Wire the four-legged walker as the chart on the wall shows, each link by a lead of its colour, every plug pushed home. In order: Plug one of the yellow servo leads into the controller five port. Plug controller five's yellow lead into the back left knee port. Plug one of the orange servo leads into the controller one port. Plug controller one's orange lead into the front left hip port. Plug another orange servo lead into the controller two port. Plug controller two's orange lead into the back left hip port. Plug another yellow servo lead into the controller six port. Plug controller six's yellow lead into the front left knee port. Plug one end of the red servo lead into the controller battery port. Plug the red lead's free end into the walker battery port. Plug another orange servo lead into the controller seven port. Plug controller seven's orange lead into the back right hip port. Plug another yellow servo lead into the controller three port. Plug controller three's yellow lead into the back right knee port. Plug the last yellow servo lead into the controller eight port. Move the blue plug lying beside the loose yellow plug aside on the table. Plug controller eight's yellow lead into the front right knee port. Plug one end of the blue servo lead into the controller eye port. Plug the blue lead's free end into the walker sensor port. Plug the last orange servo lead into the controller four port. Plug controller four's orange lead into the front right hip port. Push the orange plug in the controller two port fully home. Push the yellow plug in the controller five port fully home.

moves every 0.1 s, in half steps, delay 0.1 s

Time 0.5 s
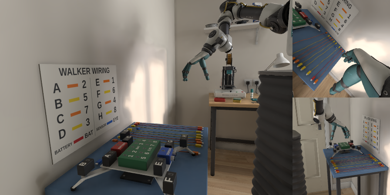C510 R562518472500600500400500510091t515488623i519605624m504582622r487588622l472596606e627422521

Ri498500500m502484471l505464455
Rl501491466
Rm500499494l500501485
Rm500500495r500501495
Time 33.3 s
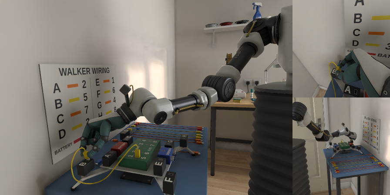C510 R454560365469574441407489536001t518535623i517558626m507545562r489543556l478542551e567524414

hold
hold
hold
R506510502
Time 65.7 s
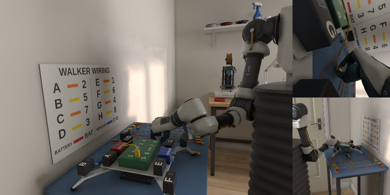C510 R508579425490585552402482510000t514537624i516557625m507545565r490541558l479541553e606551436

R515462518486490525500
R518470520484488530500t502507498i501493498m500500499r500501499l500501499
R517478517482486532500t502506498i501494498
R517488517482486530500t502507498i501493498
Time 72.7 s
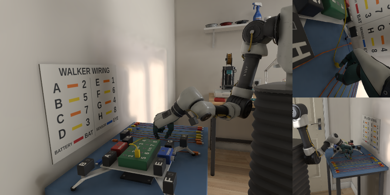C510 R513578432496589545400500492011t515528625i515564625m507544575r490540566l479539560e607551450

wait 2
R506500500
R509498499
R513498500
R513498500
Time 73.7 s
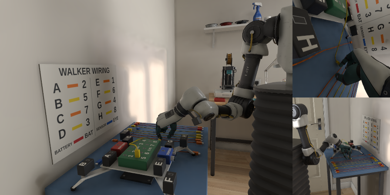C510 R516578432496589545400500492011t515528625i515565626m507544575r490540566l479539560e610552450

hold
hold
hold
R503498499
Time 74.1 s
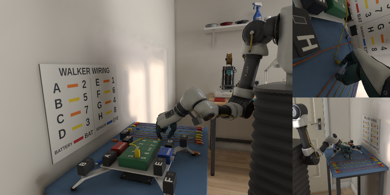C510 R516578432496589545400500492011t515528625i515565626m507544575r490540566l479539560e610552450

hold
hold
hold
hold
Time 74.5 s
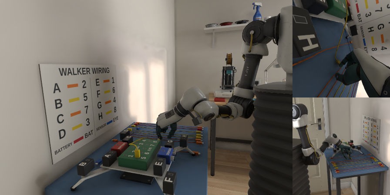C510 R516578432496589545400500492011t515528625i515565626m507544575r490540566l479539560e610552450

hold
hold
R503498499
R503500499
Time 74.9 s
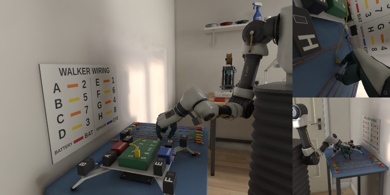C510 R516578432496589545400500492011t515528625i515565626m507544575r490540566l479539560e610552450

R503502499
R503502499
R504504500
R504504500
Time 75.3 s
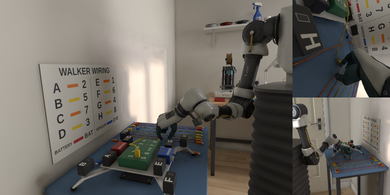C510 R517579432496589545400500492011t515528625i515565626m507544575r490540566l479539560e610552450

hold
hold
hold
hold
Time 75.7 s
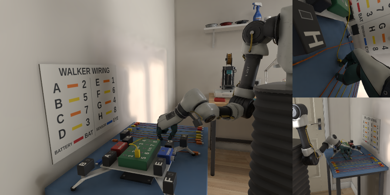C510 R517580432496589545400500492011t515528625i515565626m507544575r490540566l479539560e611552450

hold
hold
hold
hold
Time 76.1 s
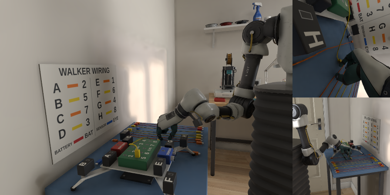C510 R517580432496589545400500492011t515528625i515565626m507544575r490540566l479539560e611552450

hold
hold
hold
R501490496
R502484494
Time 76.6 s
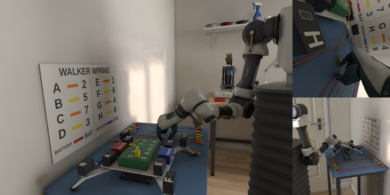C510 R517580432496589545400500492011t515528625i515565626m507544575r490540566l479539560e611552450

R498478495
R493480497
R482484497
R472492496
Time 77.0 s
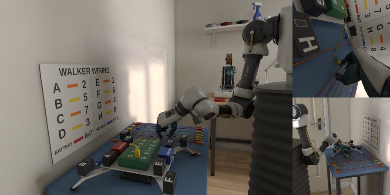C510 R516577432496589545400500492011t515528625i515565626m507544575r490540566l479539560e610552449

R472502496
R478508496
R488514498
R496514499
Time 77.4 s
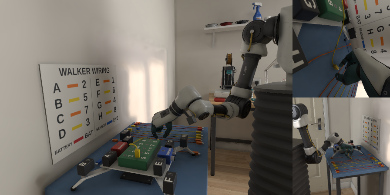C510 R511577431497589545400500492011t515528625i515565626m507544575r490540566l479539560e605551449

R503512499
R506506500
R511500500
R513492500
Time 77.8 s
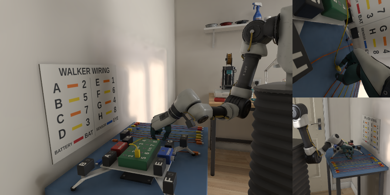C510 R511580431497589545400500492011t515528625i515565626m507544575r490540566l479539560e605551449

R513490500
R513488500
R513490499
R513492499
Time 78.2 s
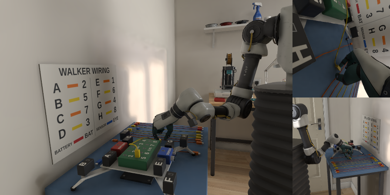C510 R513579431496589545400500492011t515528625i515565626m507544575r490540566l479539560e607551449

R513494500
R511494500
R511492500
R507488498
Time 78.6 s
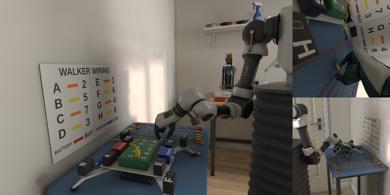C510 R515578431496589545400500492011t515528625i515565626m507544575r490540566l479539560e609552449

R504482500
R501476498502500501500
R497478490515496501500
R494482481526490504500
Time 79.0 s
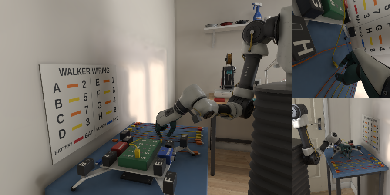C510 R516574431496589546400500492011t515528625i515565626m507544575r490540566l479539560e608552447

R495486474533488504500
R495484473535488504500
R495486474535488504500
R494486476532488506500
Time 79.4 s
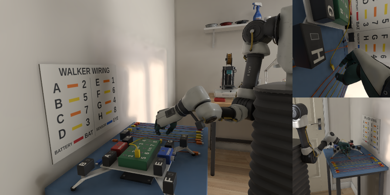C510 R514572428491578562401500485011t515528625i515565626m507544575r490540566l479539560e610552439

R497490486522492504500
hold
hold
hold
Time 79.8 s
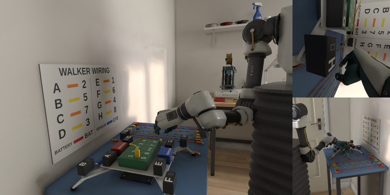C510 R513570425485567573402500480011t515528625i515565626m507544575r490540566l479539560e611551434

hold
R503498499
R504498500
hold
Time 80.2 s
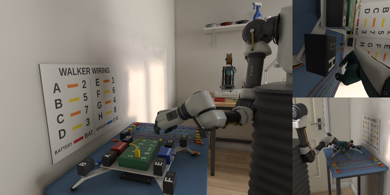C510 R513570425485567573402500480011t515528625i515565626m507544575r490540566l479539560e611551434

hold
hold
hold
hold
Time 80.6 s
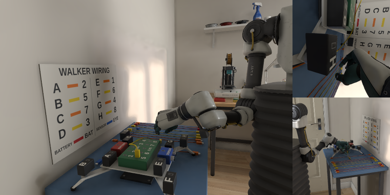C510 R513570425485567573402500480011t515528625i515565626m507544575r490540566l479539560e611551434

hold
hold
hold
hold
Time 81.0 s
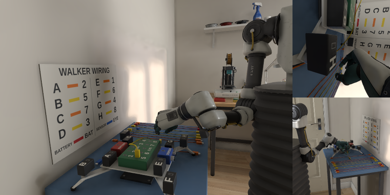C510 R513570425485567573402500480011t515528625i515565626m507544575r490540566l479539560e611551434

hold
hold
hold
hold
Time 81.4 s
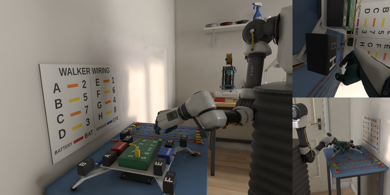C510 R513570425485567573402500480011t515528625i515565626m507544575r490540566l479539560e611551434

hold
hold
hold
hold
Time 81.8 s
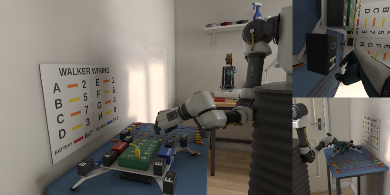C510 R513570425485567573402500480011t515528625i515565626m507544575r490540566l479539560e611551434

R495522509498502499500
R488546515497504501500
R487552517
R494540511
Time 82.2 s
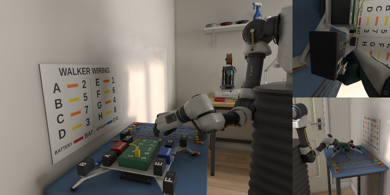C510 R512574427486567572402500481011t515528625i515565626m507544575r490540566l479539560e610551436

R498526506498500499500
R500518504
hold
hold
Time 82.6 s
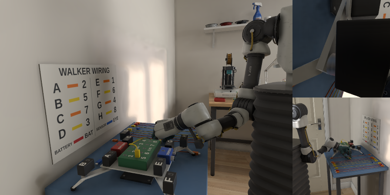C510 R511582429486568572402500482011t514528624i515564625m507544575r490540566l479539560e609552438

hold
Rt501505500i501494500
hold
Rt501506500i501493500
Rt500505500i501493500
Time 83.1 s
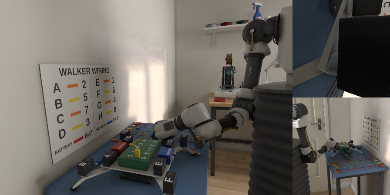C510 R511581429486568572402500481006t515532625i515562626m507544575r490540566l479539560e609552438

Rt500505500i501492500
Rt500505500i501491499
Rt500502500
Rt501507497i502489496m500500499r500500499l500500499
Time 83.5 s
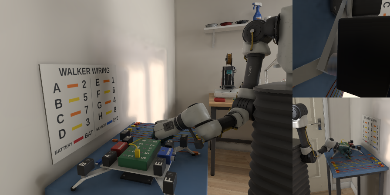C510 R511581429486568572402500481000t515536625i516558627m507544575r490540566l479539560e609552438

Rt502514495i503485495m500500497r500500497l500500497
Rt502518493i503481492
Rm500500497r500500497l501500497
Rm500500497r500500497
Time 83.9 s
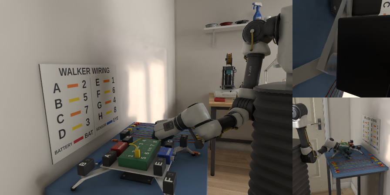C510 R511581429486568572402500481000t515537624i516555626m507544572r490540563l479540557e609552438

Rm500500497r500500497l501501498
Rt503516494m500500497r500500497l500500498
hold
Rm500500497r500501497l500500498
